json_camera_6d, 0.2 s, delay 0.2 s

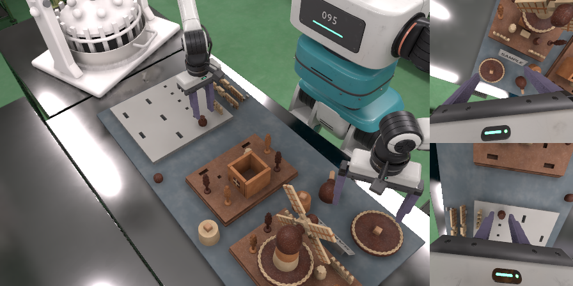R -36 -101 1265, 7 64 76, -81 48 -34, 42. L 348 146 916, 6 64 76, -93 -24 28, 128. Base. Camera 997, -6 -64 -77
{"right": {"position": [-0.036, -0.101, 1.265], "rotation": [0.587, 0.593, -0.551, -0.807, 0.484, -0.339], "gripper": 0.042}, "left": {"position": [0.348, 0.146, 0.916], "rotation": [-0.364, 0.728, -0.581, -0.929, -0.241, 0.280], "gripper": 0.128}, "base": [0.000, 0.000, 0.000]}

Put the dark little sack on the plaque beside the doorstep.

{"right": {"position": [-0.042, -0.098, 1.282], "rotation": [0.587, 0.597, -0.547, -0.807, 0.484, -0.338], "gripper": 0.042}, "left": {"position": [0.348, 0.147, 0.916], "rotation": [-0.364, 0.728, -0.581, -0.929, -0.241, 0.280], "gripper": 0.128}, "base": [0.000, 0.000, 0.000]}
